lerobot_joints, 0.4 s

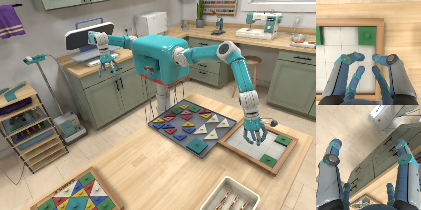R joints 106 35 -69 89 109 -98 -11, 417 -40 297, 0 0 -100, 0 100 0, 126, tips 0 -73 123, 72 0 123, 0 72 123, -72 0 123. L joints -4 111 -43 65 -63 48 9, 213 857 106, 1 34 -94, 71 66 24, 26, tips 0 19 124, 20 0 123, 0 -20 124, -19 0 124. Torso joints 515. Base. Camera 922 1034 766, -53 -64 -56, -73 68 -10
{"right_j1.pos": 105.5, "right_j2.pos": 34.7, "right_j3.pos": -69.4, "right_j4.pos": 89.1, "right_j5.pos": 109.1, "right_j6.pos": -97.8, "right_j7.pos": -11.2, "right_grip.pos": 100, "right_thumb_x.pos": 0.0, "right_thumb_y.pos": -72.6, "right_thumb_z.pos": 123.2, "right_index_x.pos": 72.4, "right_index_y.pos": 0.0, "right_index_z.pos": 123.3, "right_middle_x.pos": 0.0, "right_middle_y.pos": 72.4, "right_middle_z.pos": 123.3, "right_ring_x.pos": -72.4, "right_ring_y.pos": 0.0, "right_ring_z.pos": 123.3, "left_j1.pos": -4.2, "left_j2.pos": 111.2, "left_j3.pos": -43.2, "left_j4.pos": 65.1, "left_j5.pos": -63.3, "left_j6.pos": 48.1, "left_j7.pos": 9.2, "left_grip.pos": 20, "left_thumb_x.pos": 0.0, "left_thumb_y.pos": 19.2, "left_thumb_z.pos": 123.6, "left_index_x.pos": 19.7, "left_index_y.pos": 0.0, "left_index_z.pos": 123.4, "left_middle_x.pos": 0.0, "left_middle_y.pos": -19.9, "left_middle_z.pos": 123.6, "left_ring_x.pos": -19.5, "left_ring_y.pos": 0.0, "left_ring_z.pos": 123.5, "t1.pos": 515.1, "forward.pos": 0.0, "left.pos": 0.0, "turn_left.pos": 0.0}

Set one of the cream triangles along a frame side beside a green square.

{"right_j1.pos": 105.5, "right_j2.pos": 34.8, "right_j3.pos": -69.4, "right_j4.pos": 89.1, "right_j5.pos": 109.1, "right_j6.pos": -97.8, "right_j7.pos": -11.2, "right_grip.pos": 100, "right_thumb_x.pos": 0.0, "right_thumb_y.pos": -72.5, "right_thumb_z.pos": 123.2, "right_index_x.pos": 72.3, "right_index_y.pos": 0.0, "right_index_z.pos": 123.3, "right_middle_x.pos": 0.0, "right_middle_y.pos": 72.3, "right_middle_z.pos": 123.3, "right_ring_x.pos": -72.3, "right_ring_y.pos": 0.0, "right_ring_z.pos": 123.3, "left_j1.pos": -7.0, "left_j2.pos": 123.4, "left_j3.pos": -47.4, "left_j4.pos": 88.4, "left_j5.pos": -55.4, "left_j6.pos": 40.0, "left_j7.pos": 18.9, "left_grip.pos": 20, "left_thumb_x.pos": 0.0, "left_thumb_y.pos": 19.2, "left_thumb_z.pos": 123.6, "left_index_x.pos": 19.8, "left_index_y.pos": 0.0, "left_index_z.pos": 123.3, "left_middle_x.pos": 0.0, "left_middle_y.pos": -20.1, "left_middle_z.pos": 123.6, "left_ring_x.pos": -19.6, "left_ring_y.pos": 0.0, "left_ring_z.pos": 123.5, "t1.pos": 515.1, "forward.pos": -0.1, "left.pos": 0.0, "turn_left.pos": 0.0}
